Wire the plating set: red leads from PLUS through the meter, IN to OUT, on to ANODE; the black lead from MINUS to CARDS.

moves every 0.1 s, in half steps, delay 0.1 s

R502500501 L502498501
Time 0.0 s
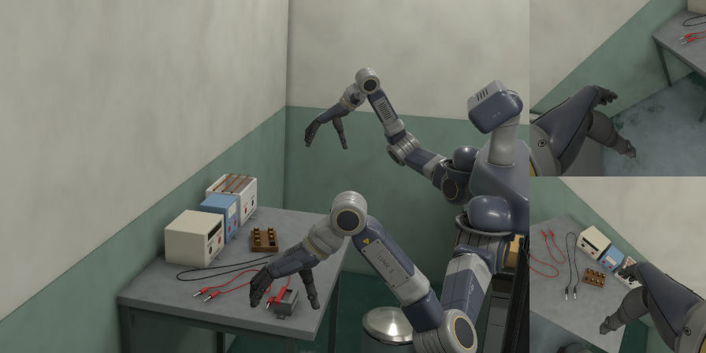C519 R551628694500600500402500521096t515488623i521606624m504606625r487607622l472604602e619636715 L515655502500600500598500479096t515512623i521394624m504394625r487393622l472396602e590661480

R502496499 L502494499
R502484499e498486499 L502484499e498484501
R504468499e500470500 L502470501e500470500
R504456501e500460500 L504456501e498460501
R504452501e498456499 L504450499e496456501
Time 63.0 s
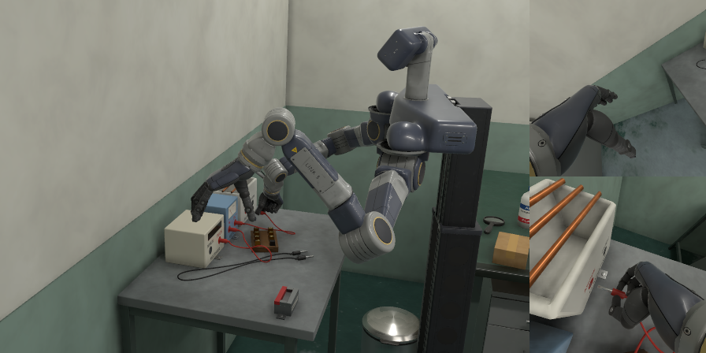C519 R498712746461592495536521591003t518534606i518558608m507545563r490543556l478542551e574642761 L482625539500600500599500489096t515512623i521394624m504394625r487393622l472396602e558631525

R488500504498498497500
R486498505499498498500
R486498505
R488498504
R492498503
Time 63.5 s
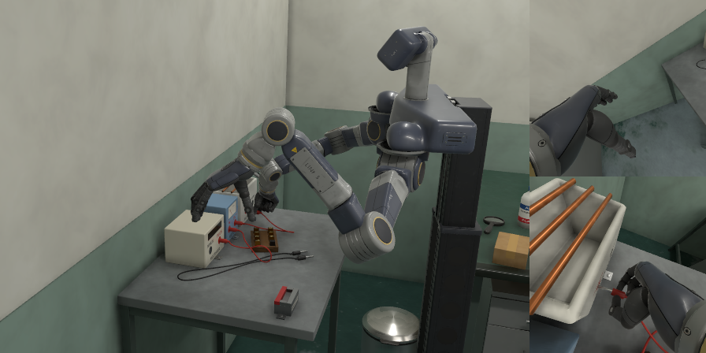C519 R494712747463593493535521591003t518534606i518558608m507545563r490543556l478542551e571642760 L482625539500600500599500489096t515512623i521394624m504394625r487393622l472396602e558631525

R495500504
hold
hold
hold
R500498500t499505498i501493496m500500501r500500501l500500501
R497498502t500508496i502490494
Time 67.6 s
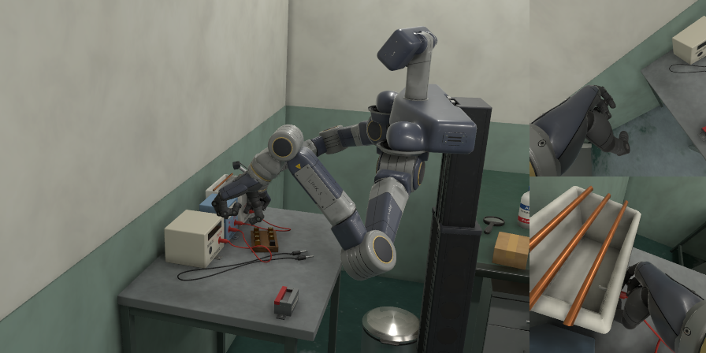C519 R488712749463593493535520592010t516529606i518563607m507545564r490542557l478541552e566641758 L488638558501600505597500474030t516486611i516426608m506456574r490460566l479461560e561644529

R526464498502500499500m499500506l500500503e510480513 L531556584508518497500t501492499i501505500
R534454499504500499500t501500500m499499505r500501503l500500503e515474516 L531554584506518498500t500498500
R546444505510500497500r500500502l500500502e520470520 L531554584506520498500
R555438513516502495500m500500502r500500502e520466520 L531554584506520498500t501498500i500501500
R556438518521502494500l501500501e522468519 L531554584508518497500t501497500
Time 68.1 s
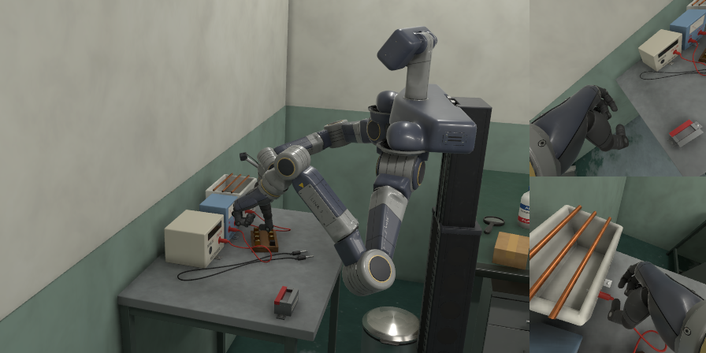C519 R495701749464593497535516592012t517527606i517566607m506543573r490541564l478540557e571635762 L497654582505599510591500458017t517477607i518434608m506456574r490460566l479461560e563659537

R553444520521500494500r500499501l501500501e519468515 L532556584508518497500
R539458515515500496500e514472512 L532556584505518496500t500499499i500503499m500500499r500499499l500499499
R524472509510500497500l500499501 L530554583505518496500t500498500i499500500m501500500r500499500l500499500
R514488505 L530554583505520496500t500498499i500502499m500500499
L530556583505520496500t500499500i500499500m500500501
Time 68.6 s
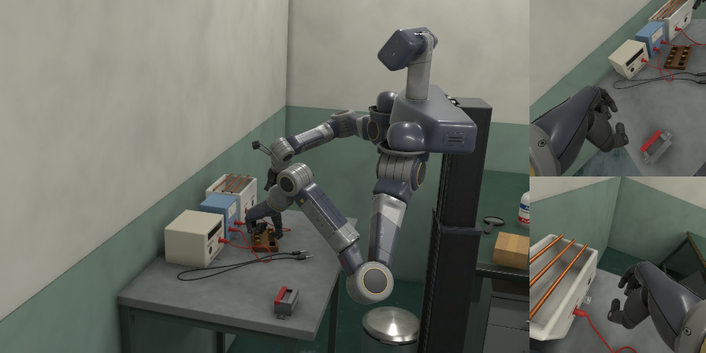C519 R507688754468594512536500593013t517527606i517566607m506543574r490540566l479539559e576627766 L505669606510599514582500442013t517473606i518435607m506457574r490460566l478461559e566671548

R502500499 L531556584508518497500e518530539
L531554584508518497500i500499501
R502498499 L533554583505518496500
L531556584505518496500
L530554583505518496500
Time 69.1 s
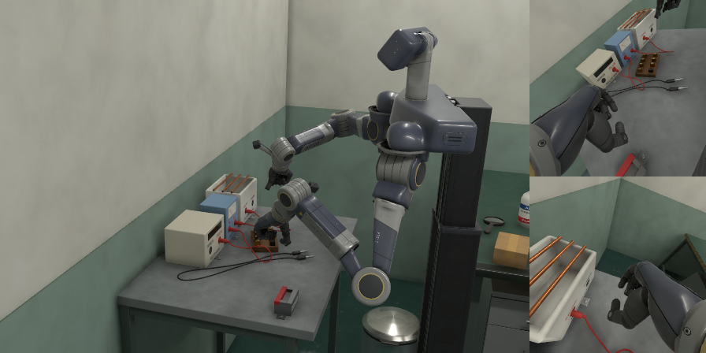C519 R508688754468594512536500593013t517527606i517566607m506543574r490540566l479539559e576627766 L514685630517597516570500428012t517472606i518434608m506457575r490459566l478460560e570679559

L530554583505518496500
L530556583505518496500e491506524
L530556583504518495500
L529552578504518495500
L528550577505516496500
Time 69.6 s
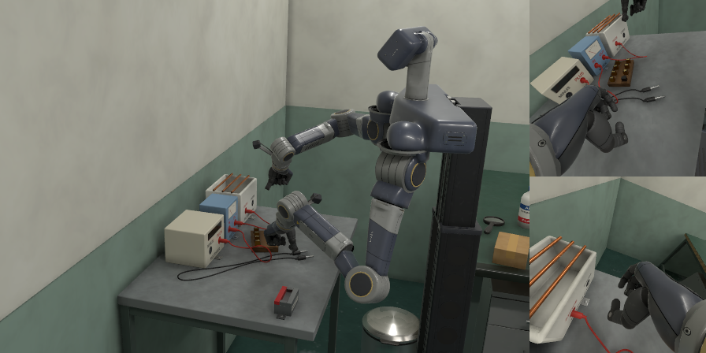C519 R508688754468594512536500593013t517527606i517566607m506543574r490540566l479539559e576627766 L522701653525596516556499417012t517472606i518434608m506457575r490459566l478460560e568682567

L525544569505514496500
L521538557505512496500
L513526540503508498500
L508516524502504499500
L506506511
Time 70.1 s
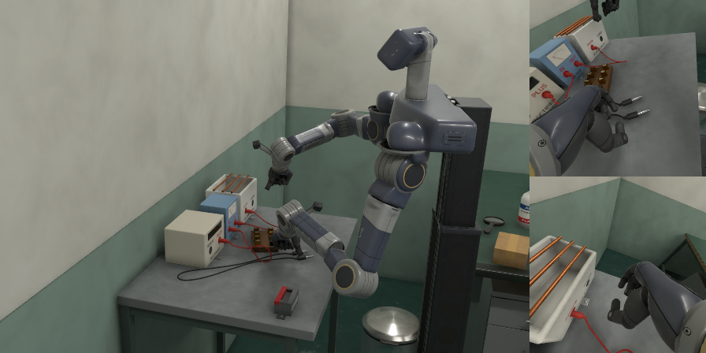C519 R508688754468594512536500593013t517527606i517566607m506543574r490540566l479539559e576627766 L529712671531594514544499410012t517472606i518434608m506457575r490459566l478460560e561682574

hold
hold
hold
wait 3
R502498496 L502498496
hold
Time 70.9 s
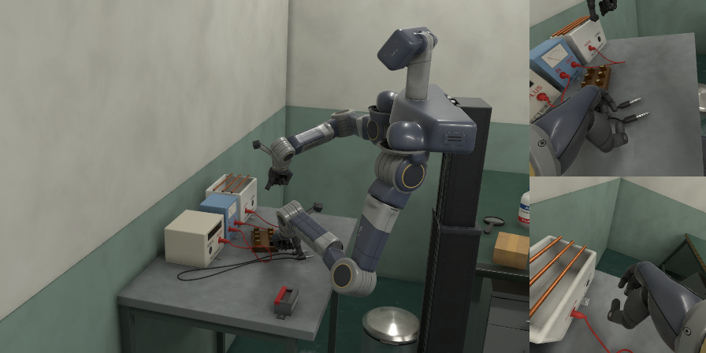C519 R508688754468594512536500593013t517527606i517566607m506543574r490540566l479539559e576627766 L529713673531594514544500410012t517472606i518434608m506457575r490459566l478460560e561682575

hold
hold
R500498497 L508506501
L517514502
L524522505
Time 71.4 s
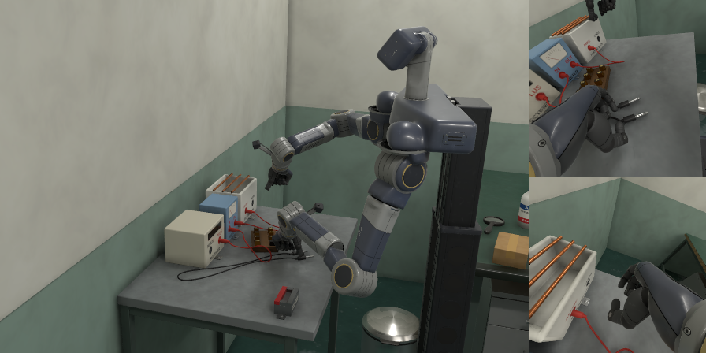C519 R507688754468594512535500593013t517527606i517566607m506543574r490540566l479539559e576627766 L530714673531594514544500410012t517472606i518434608m506457575r490459566l478460560e561682575

L525526506
L517524499e517506499
L509518496
L504514492
L506512491
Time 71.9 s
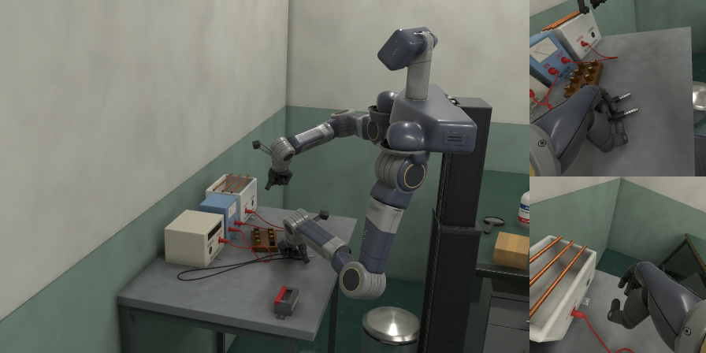C519 R508688754468594512536500593013t517527606i517566607m506543574r490540566l479539559e575627766 L534720673531594515544500410012t517472606i518434608m506457575r490459566l478460560e567684575

L504510492
L504506495
L502504496
hold
Li499500500
hold
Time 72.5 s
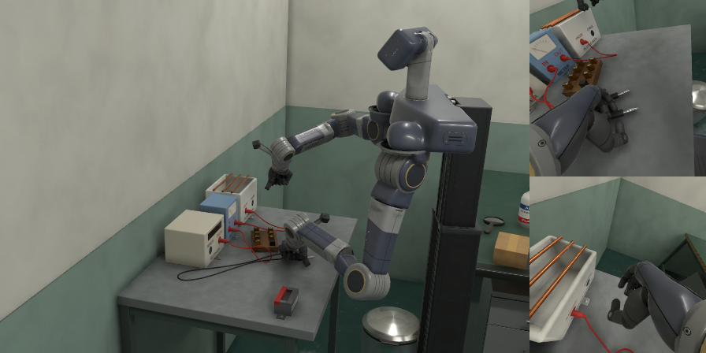C519 R508688754468594512536500593013t517527606i517566607m506543574r490540566l479539559e575627766 L535722672531594515544500410012t518472606i518434608m506457575r490459566l478460560e570685575

Lt499501501
Lt500497501i500504500
Lt500496501
Li501505500
L502504499i501505500
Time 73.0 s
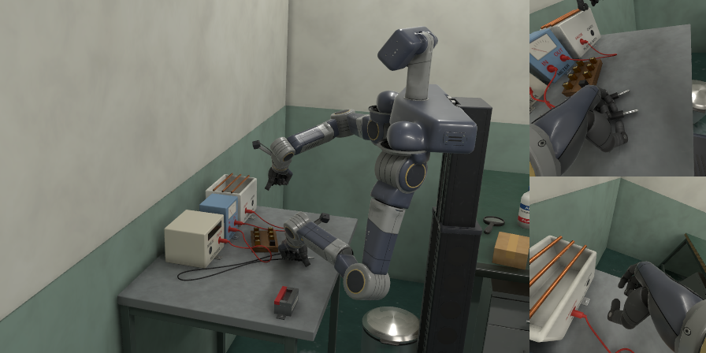C519 R508688754468594512536500593013t517527606i517566607m506543574r490540566l479539559e575627766 L535722672531594515544500410009t518471606i518436607m506457575r490459566l478460560e570685575

Lt499497500
Li500505500
Li499500500
Lt500498499i500503499m500500499r500500499l501500499
Lt500493497i501507497m500500497r500500497l501500497
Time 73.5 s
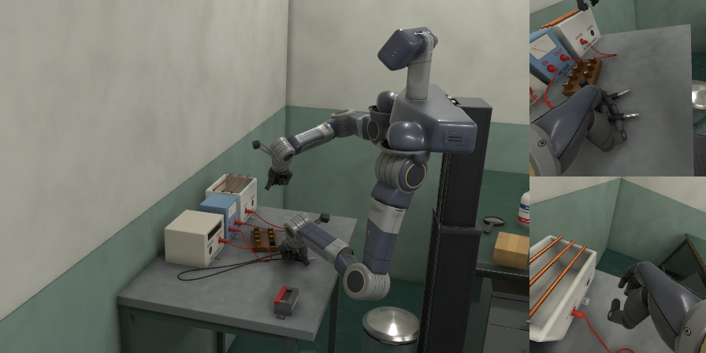C519 R508688754468594512536500593013t517527606i517566607m506543574r490540566l479539559e575627766 L535722672531594515544500410004t518468606i518441608m506457574r490459566l478460560e569685575

Lt501491496i502510496
Lm500500497r500500497l500500497
Lt501491496m500500497r500500497e521508517
Lt500491496i501509496m500500497l500500498e540516532
Lm500500497r500500497l501499498e541514534
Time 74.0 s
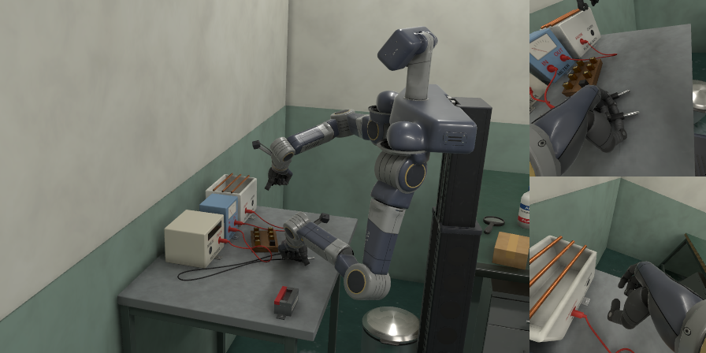C519 R507688754468594512536500593013t517527606i517566607m506543574r490540566l479539559e575627766 L535722672531594515544500410002t519466606i519443607m506457570r490459562l479460556e571686577

Le534510532
Lt500491496m500500497r500500497l500499498e529508528
Le523506523
Lm500500497r499499498l500500498e517504519
Le516502518
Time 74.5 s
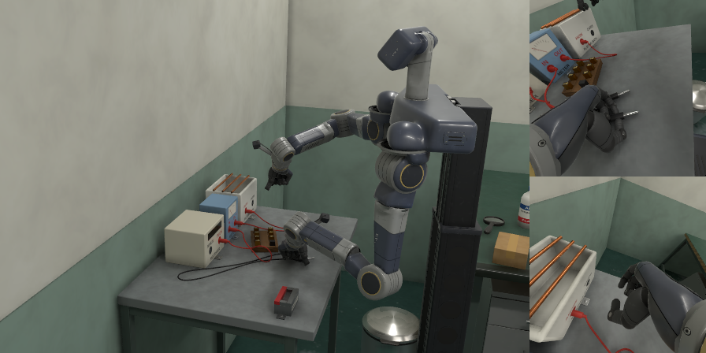C519 R508688754468594512536500593013t517527606i517566607m506543574r490540566l479539559e575627766 L535722672531594515544500410002t518466606i518443607m507456566r491460558l479459553e580689585

hold
Lm500499499r500499499l500499499e511502512
hold
Le510502513
hold
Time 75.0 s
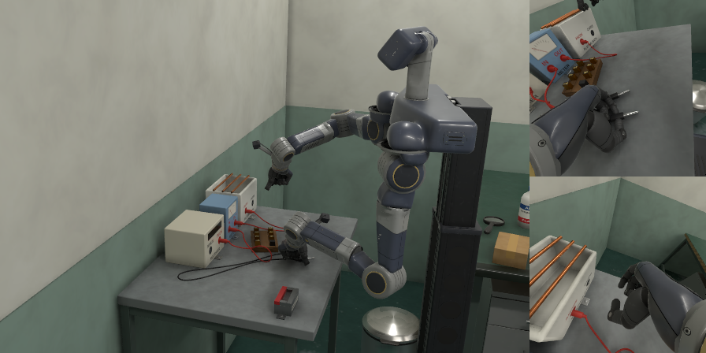C519 R508688754468594512536500593013t517527606i517566607m506543574r490540566l479539559e575627766 L535722672531594515544500410002t518466606i518443607m507456563r490458556l478458551e584689588

Le508500511
hold
hold
Re509536496
Re519572488 Le505500506
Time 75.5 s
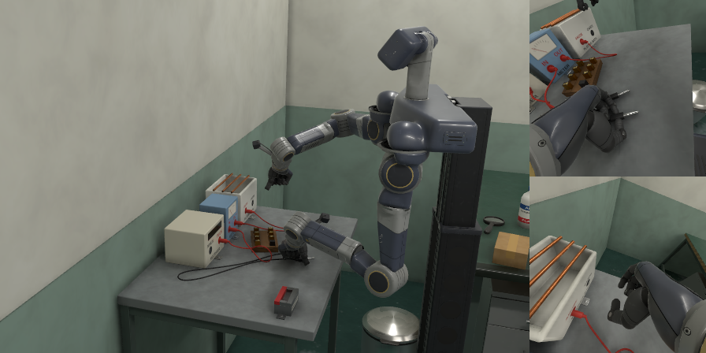C519 R508688754468594512536500593013t517527606i517566607m506543574r490540566l479539559e575627766 L535722672531594515544500410002t518466606i518443607m507455563r490458556l478458551e585689591

Re518580481
Re516580475
Re514578469
Re513574465
Re510570460
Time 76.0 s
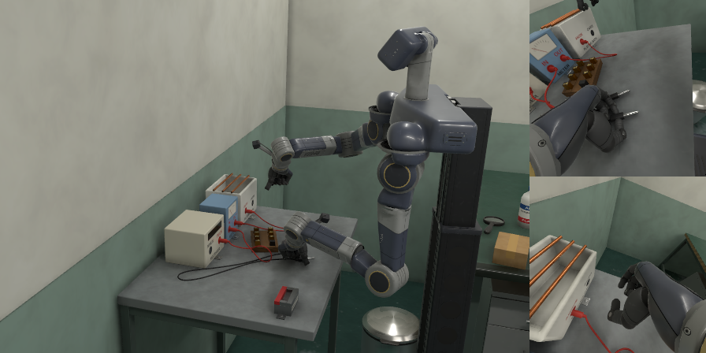C519 R508688754468594512536500593013t517527606i517566607m506543574r490540566l479539559e580648761 L535722672531594515544500410002t518466606i518443607m507455563r490458556l478458551e586689591

Re507566457
Re505560454
Re502556450
Re500554447
Re499550446
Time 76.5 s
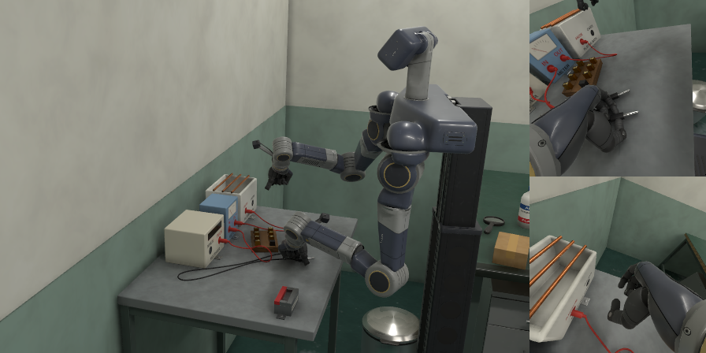C519 R508688754468594512535500594013t517527606i517566607m506543574r490540566l479539559e582665748 L535722672531594515544500410002t518466606i518443607m507455563r490458556l478458551e586689591

Re498544444
Re496538442
Re495534444
Re493530445
Re496524452 L503502498
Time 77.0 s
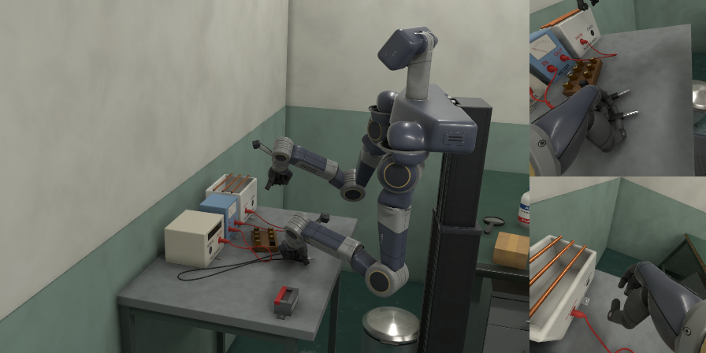C519 R508688754468594512535500594013t517527606i517566607m506543574r490540566l479539559e582677733 L535722672531594515544500410002t518466606i518443607m507455563r490458556l478458551e586689591

R504500495500494500500 L503496498
R506500491500486500500 L502490496
R510500490501476502500 L499478496500496500500t500493496i501508496m500499499r500499499
R510502487501466502500 L496472491500488500500t500496498i501505498
R511502484500464500500 L493474480500480500500
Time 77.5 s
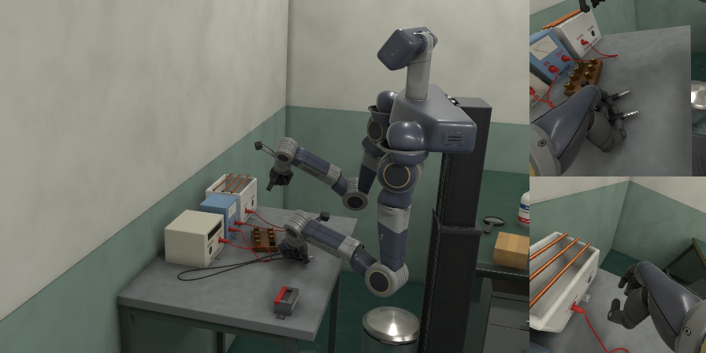C519 R508688753467594509525500597013t517527606i517566607m506543574r490540566l479539559e585682725 L534720672531594515545499411002t518466606i518443608m507455563r490458556l478458551e586689591

R509502483500462500500 L488480471499472498500m500500501
R509502483501462502500 L483484468499468498500r500500501
R509502483501462502500 L483486468499466498500
R509502483500462500500 L485486467498466497500
R511502484500462500500 L485486467496464498500
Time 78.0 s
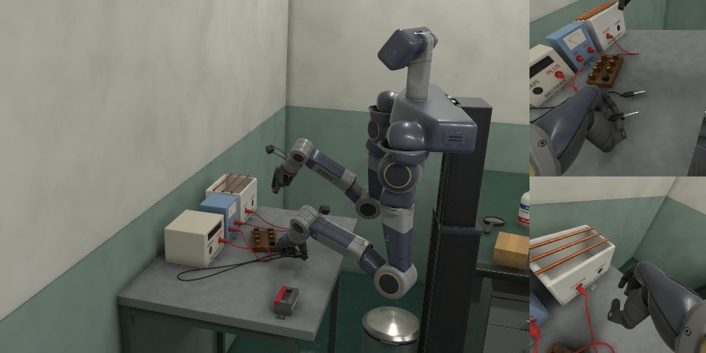C519 R511689748466594496489500599013t517527606i517566607m506543574r490540566l479539559e596686717 L531714665527594522567498425003t518467607i518442608m506455563r490457556l478458551e592689589

R509504486500462500500 L485486467497464500500
R509504486500462500500 L483488468499466498500
R509502483500462500500 L483488471499466498500
R509502483500462500500 L481488475498466497500
R511502484500462500500 L475492481498464497500
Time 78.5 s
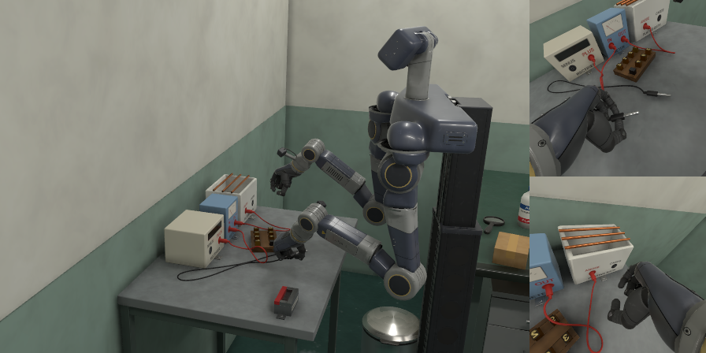C519 R513690743470594484454500589013t517527606i517566607m506543574r490540566l479539559e601688708 L525711657520594528588495452003t518467607i518442608m506455563r490457557l478458551e598689587

R509504486500462500500 L470494487499464498500
R508504484500462500500 L470496493499466498500
R509504483500462500500 L468498494500466497500
R509504483500462500500 L466498495500464497500
R509502483498462501500 L466496495499464498500
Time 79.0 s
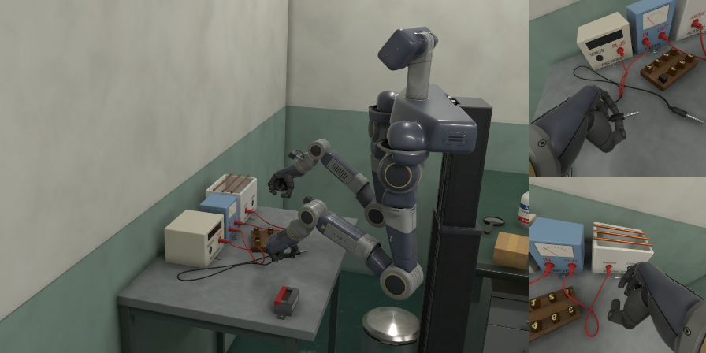C519 R515691739478594475425500566013t517527606i517566607m506543574r490540566l479539559e603689705 L516710654513594533598492484003t518467607i518442608m506455563r490457557l478458551e594689588

R508502484498462501500 L467496493499466498500
R509504486500462500500 L467498493500466497500
R508502484500462500500 L468498494500464497500
R509502483500462500500 L469496496500464497500
R509502483500462500500 L466496495500466497500
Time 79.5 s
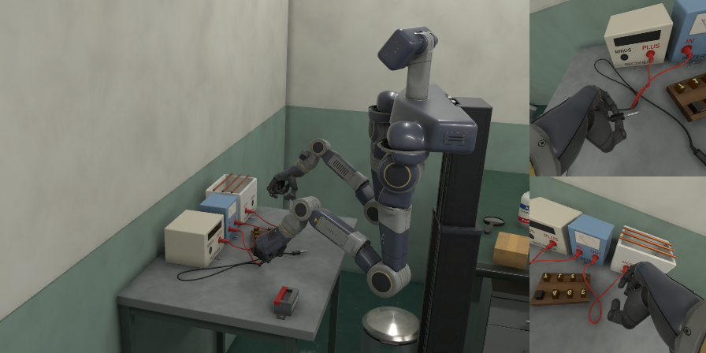C519 R518692734488594468406500535013t517527606i517566607m506543574r490540566l479539559e603688709 L506709652504593536598489518003t518467607i518442608m506455563r490457557l478458551e586689591

R507502482500462500500e502492536 L465496494500466497500
R507504482500462500500e502492539 L468496494500464497500
R509504483500462500500e501490537 L468498497502464499500
R508502481500462500500e502488539 L467500500502464499500
R508502481500462500500 L471500505502466499500
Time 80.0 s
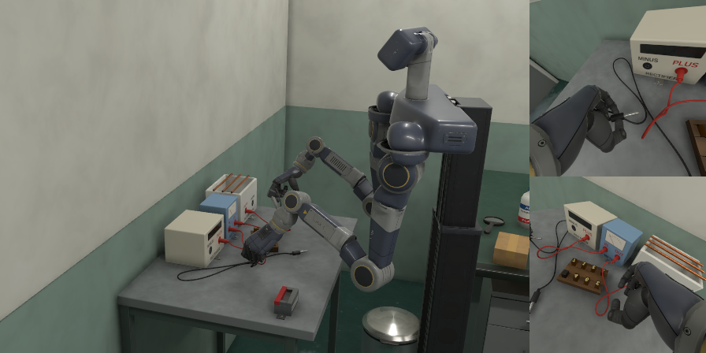C519 R520694730501594466400500498013t517527606i517566607m506543574r490540566l479539559e603686718 L496708651494593536586487550003t518467607i518442608m506455563r490457557l478458551e576688596

R508502481500462500500 L472502509503466498500
R508502481500462500500 L471504515503464498500
R508502481500462500500 L471504517502464499500
R508502481500462500500 L471504517502466499500
R508502481500462500500 L472506516503466498500
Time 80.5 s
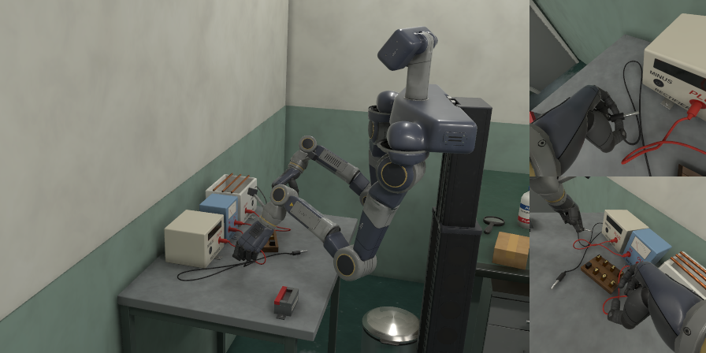C519 R522695725513594469407500462013t517527606i517566607m506543574r490540566l479539559e601683727 L487710655483593534564484575003t518467607i518442608m506455563r490457557l478458551e565685604

R508504481500462500500 L472504516503464498500
R509504478500462500500 L472504516502464499500
R509502478500462500500 L472504516502466499500
R508502481499464498500e482482529 L472504516504468499500
R508502481500464500500e486474538 L475502514504472499500
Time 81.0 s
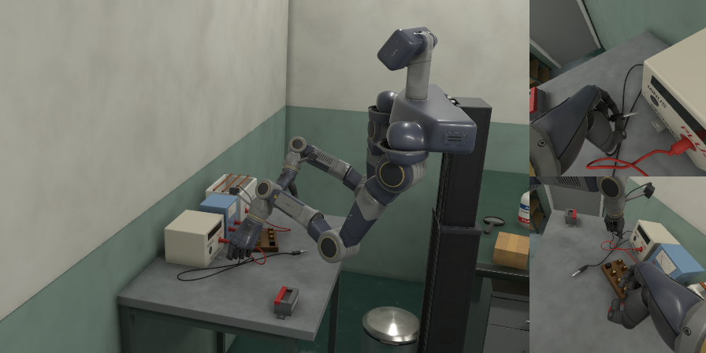C519 R524696720523594476427500431013t517527606i517566607m506543574r490540566l479539559e597679734 L478711660474592528535481592003t518467607i518442608m506455563r490457557l478458551e555677616

R510502480498464501500e488472540 L484502509503478500500
R508502481498468501500e485472537 L494500505500486500500
R507500487500476500500e486478528 L498498501
R506498491500486500500e491484517
R504500495500494500500
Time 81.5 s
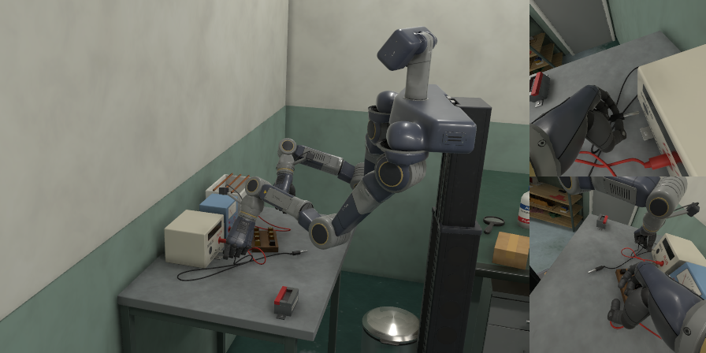C519 R526697717530594484452500412013t517527606i517566607m506543574r490540566l479539559e593672744 L474712662470592525518480596003t518467607i518442608m506455563r490457557l478458551e550671622

hold
hold
L497500500502496499500
L493500500500490497500
L487500503499488496500
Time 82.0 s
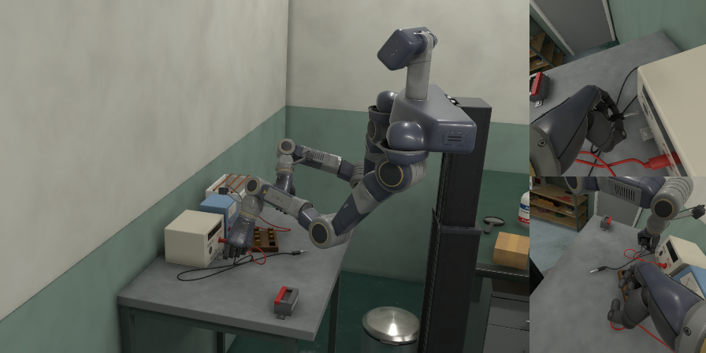C519 R527697716530594484454500411013t517527606i517566607m506543574r490540566l479539559e593671744 L474712662470592525517479596003t518467607i518442608m506455563r490457557l478458551e549671623

L485498504499490496500
L487498503500494497500
L488498501
L490498500
L494498499
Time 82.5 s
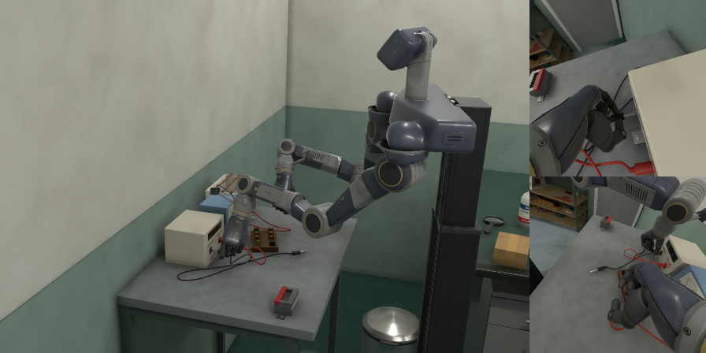C519 R527697716530594484454500411013t517527606i517566607m506543574r490540566l479539559e593671744 L470712664471593522509479597003t518467607i518442608m506455563r490457557l478458551e545664627

L499498498
hold
hold
L499498498t501495498i501506497m500501501l500500501
L497498500t501492496i502509495
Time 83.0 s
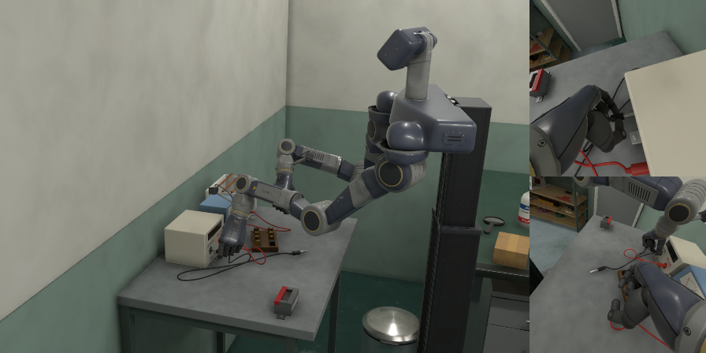C519 R527697716530594484454500411013t517527606i517566607m506543574r490540566l479539559e593672744 L468712664471593522509479597003t518467607i518442608m506455563r490457557l478458551e544663627

L494498499t501490495i502510494
L490498500t501489494i502511493m500500499
L487498503t502487493i502513492r500500499l500500499
L482498503t503485492i503514491
L482498503t503483491i503516491
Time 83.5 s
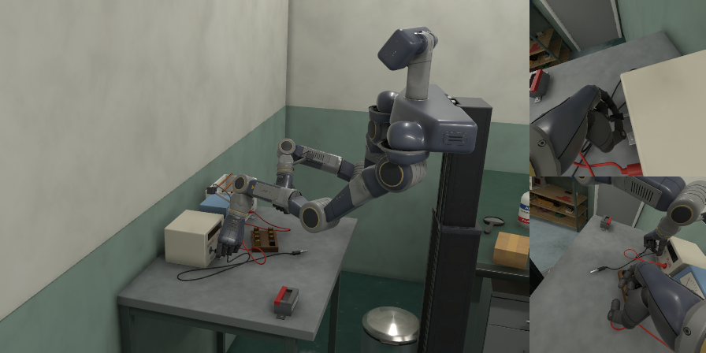C519 R527697716530594484454500411013t517527606i517566607m506543574r490540566l479539559e593671744 L467712664471593522509480597002t517466606i519443607m507455563r490457557l478458551e543661629

L480496503t504481489i503517489
L476496505t505480488i504519488
L472496506
L475496504t504480488
L484496502
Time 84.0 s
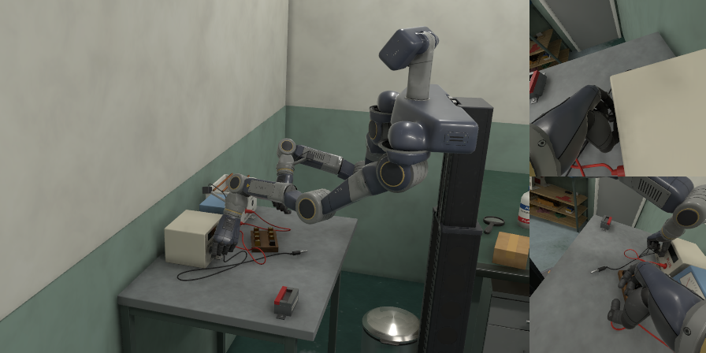C519 R527697716530594484454500411013t517527606i517566607m506543574r490540566l479539559e593671744 L463713666471593522509480597001t516465606i519443607m507455563r490457556l478458551e539655631

L486496501
L488496501
L496496498
L504496495
hold
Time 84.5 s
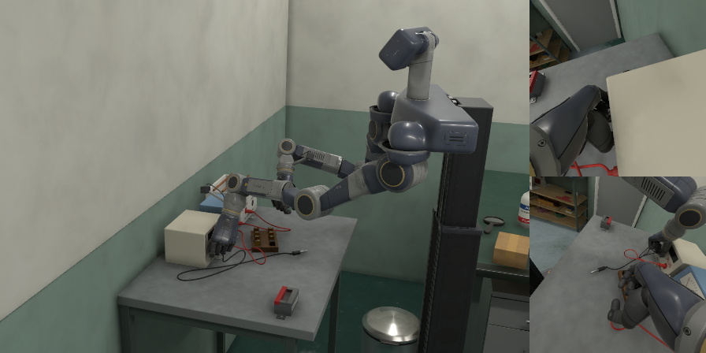C519 R527697716530594484454500411013t517527606i517566607m506543574r490540566l479539559e593671744 L462712666471593522509479597000t514465605i519443607m507455563r490457556l478458551e539654632

L502498496
hold
hold
R502502489500494500500 Lt506480488
R499508478500488500500 Lt505486493i503514492m500500502r500501502l501500501
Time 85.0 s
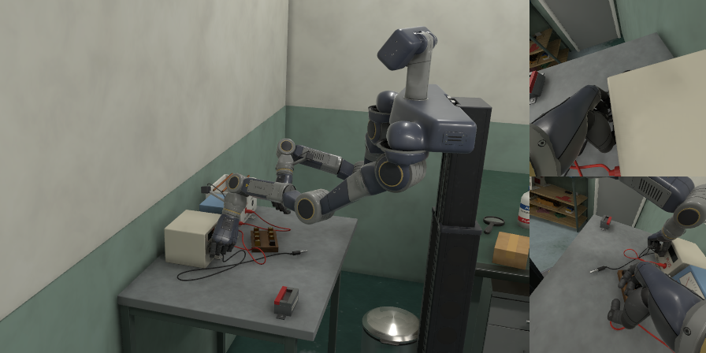C519 R527697716530594484454500411013t517527606i517566607m506543574r490540566l479539559e593671744 L462712666471593522509479597000t514465606i519443607m507455563r490457556l478458551e540656631

R498514464500480500500 L502498496t504497498i501501497m500500506r500501503l501503503
R499520453500472500500 L503496498t503506501i499492500m500499508r500502508l501503508
R500522444500466500500 L505494496t503508501i499490500m500501508r500501505
R499524440500464500500 L508488494t502508502i499491501m500501505
R500522440501464502500 L518476491t501506501i499497501r500500502
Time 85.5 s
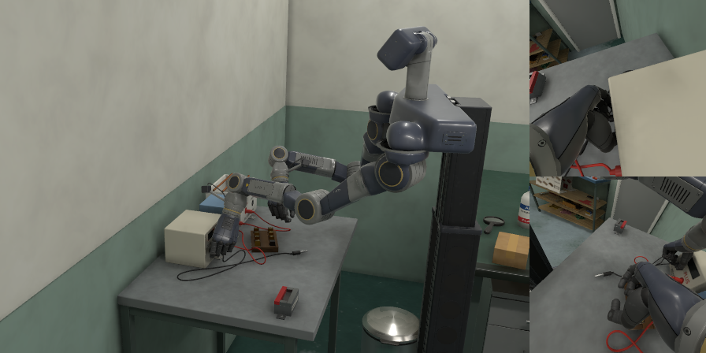C519 R526702706533594491475500403013t517527606i517566607m506543574r490540566l479539559e586671743 L463712666471593522509479597009t517470606i518436607m507456572r490460563l479461558e540657631

R500522440501464502500 L525464486498502501500l500500501
R500522440500464500500e450488490 L534460472497510500500t500499499i500501500r500500502
R499524443500466500500 L539460455496516501500r500500502
R499526443500466500500 L540466440494524502500t499498499
R500526447498470501500 L541472428492532503500
